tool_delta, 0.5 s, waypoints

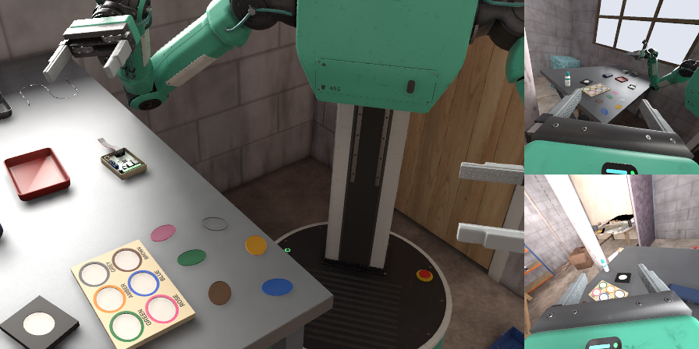R -285 346 786, -16 22 -96, -97 16 20, 95. L 248 397 517, -95 7 30, 30 -5 95, 110. Camera 633, 0 57 82, 100 0 0

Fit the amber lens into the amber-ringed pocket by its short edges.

R499506502500499500500 L500497506500500500500
